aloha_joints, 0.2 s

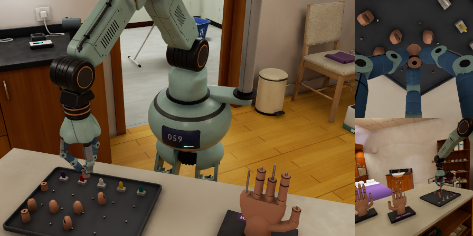R joints 15 30 88 2 55 -124, 517 -141 131, 0 0 -100, -30 95 0, 13, tips 0 -15 146, 13 8 146, -12 6 146. Torso joints 285. Base. Camera 1192 267 684, -85 -21 -48, -25 97 1
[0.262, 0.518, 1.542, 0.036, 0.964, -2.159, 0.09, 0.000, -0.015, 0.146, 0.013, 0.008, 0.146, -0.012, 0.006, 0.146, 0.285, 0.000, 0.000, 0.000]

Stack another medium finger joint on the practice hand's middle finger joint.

[0.173, 0.458, 1.557, 0.025, 1.005, -2.069, 0.00, 0.000, -0.005, 0.141, 0.000, 0.000, 0.139, 0.001, -0.001, 0.138, 0.285, 0.000, 0.000, 0.000]
